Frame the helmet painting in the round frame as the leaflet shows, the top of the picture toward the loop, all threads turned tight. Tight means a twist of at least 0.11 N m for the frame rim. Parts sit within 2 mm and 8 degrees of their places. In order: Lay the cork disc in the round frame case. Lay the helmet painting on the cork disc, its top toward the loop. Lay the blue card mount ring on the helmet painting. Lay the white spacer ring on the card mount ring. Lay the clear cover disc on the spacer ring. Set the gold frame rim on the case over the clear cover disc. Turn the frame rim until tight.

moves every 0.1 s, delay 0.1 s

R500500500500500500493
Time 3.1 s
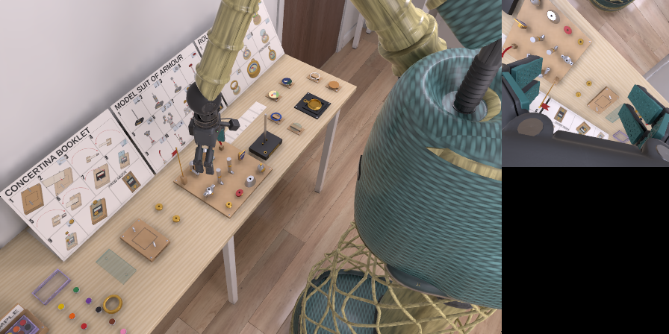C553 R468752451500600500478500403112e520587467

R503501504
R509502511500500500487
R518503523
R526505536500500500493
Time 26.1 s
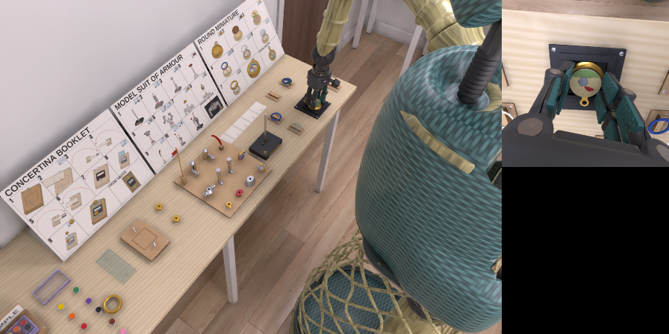C553 R564823578500600500423500436042e582646563

hold
hold
R500500499500500500510
R500499499500500500505
hold
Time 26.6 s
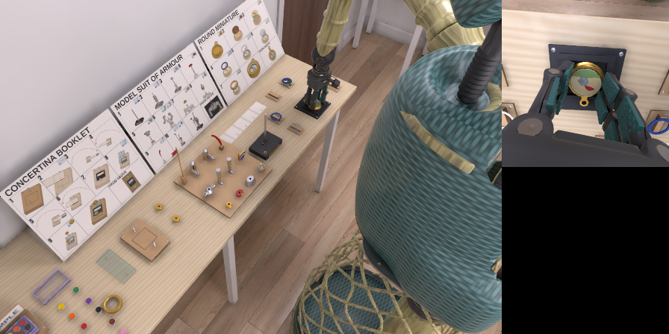C553 R564823578500600500424500436052e582646563

hold
hold
hold
R494494497500500500509
R486489494500499500500
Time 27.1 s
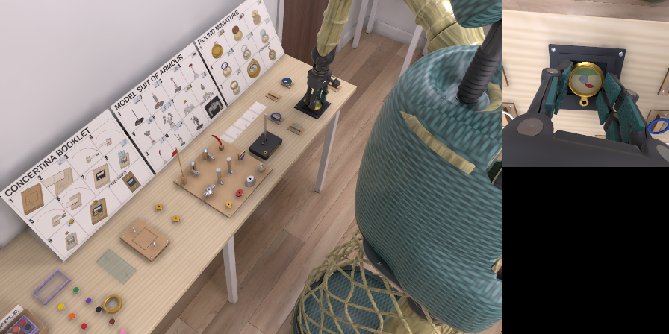C553 R563822578500600500424500436053e582645563

R473488488500496500500
R462490482500494499500
R455493480500493499500
R452497479500492500500
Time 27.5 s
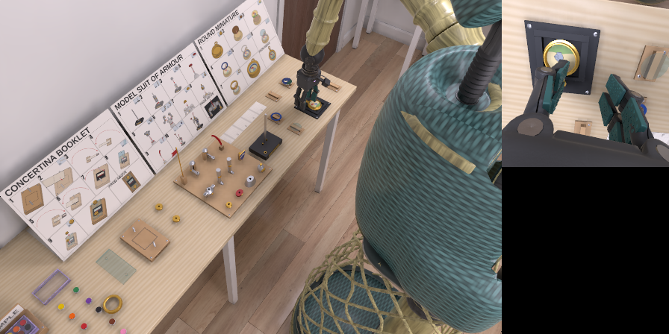C553 R548817571500600500429500430056e572642557

R455501480500492500500
R459503482500492500500
R465504485500493501500
R472506487500494501500
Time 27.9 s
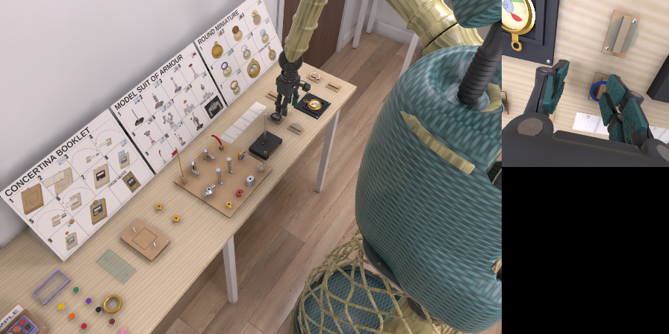C553 R530819564500600500438500422056e561645550

R482508492500496500500
R490508495
R496504498
hold
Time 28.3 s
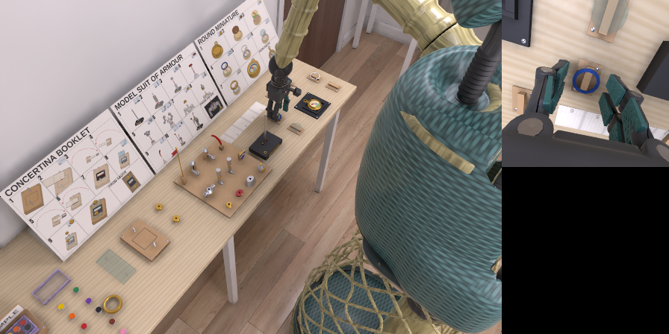C553 R524822561500600500440500420056e557648549

hold
R498504500
R496509501
R497511501
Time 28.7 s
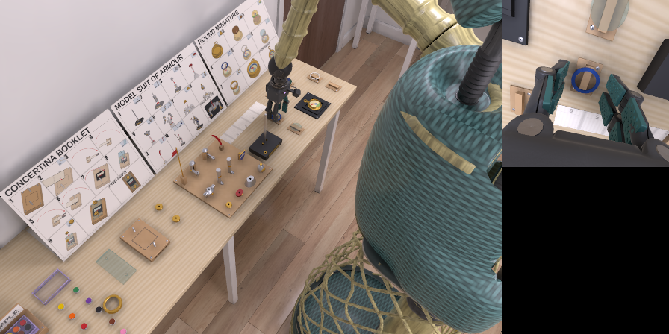C553 R523823561500600500440500420056e556650549

R499509500
R500505500
hold
hold
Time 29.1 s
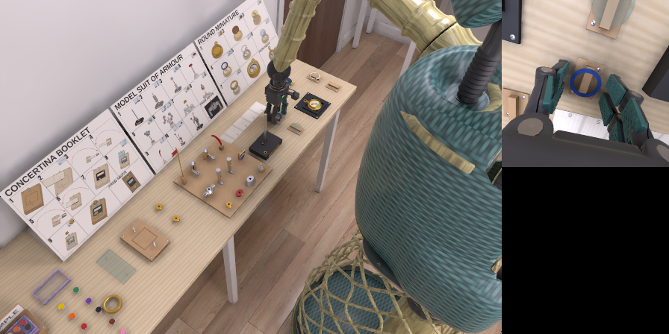C553 R523826562500600500440500420056e556653549

R500500499500500500482
hold
hold
R500500500
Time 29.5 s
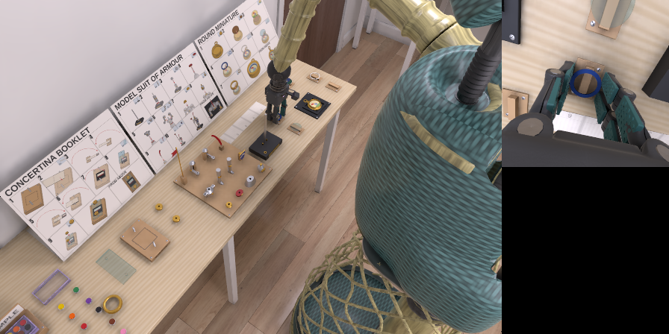C553 R523826562500600500440500420041e556653549

hold
R500500500500500500496
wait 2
R503493501
R509485503
R521480508
